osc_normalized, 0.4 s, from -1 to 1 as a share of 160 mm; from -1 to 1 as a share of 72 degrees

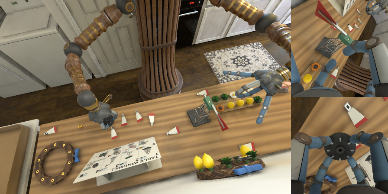R 645 -539 919, 4 0 -100, 100 -3 4, 69, tips 0 -42 178, 48 1 179, 0 47 179, -45 1 179. L 760 200 1112, 4 -76 -64, 5 -64 76, 30, tips 0 24 163, 146 0 158, 0 -25 163, -146 0 157. Base. Camera 989 -268 1754, -47 2 -88, 20 98 -9

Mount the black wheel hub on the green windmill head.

[0.083, 0.551, 0.166, 0.024, -0.171, -0.077, 0.44, 0.000, 0.000, 0.000, 0.000, 0.000, 0.000, 0.000, 0.000, 0.000, 0.000, 0.000, 0.000, -0.002, 0.001, 0.001, 0.000, 0.000, 0.000, 0.70, 0.000, 0.000, 0.000, 0.000, 0.000, 0.000, 0.000, 0.000, 0.000, 0.000, 0.000, 0.000, 0.000, 0.000, 0.000]
